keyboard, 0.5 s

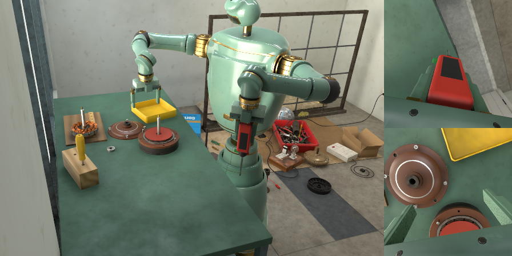R -191 695 1536, -4 100 9, 88 -1 47, 110. L 201 597 1060, -1 100 0, 95 0 -30, 42. Base. Camera 842, 2 47 88, 100 -4 0

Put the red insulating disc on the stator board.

L> x10 B -11 -3 9.4
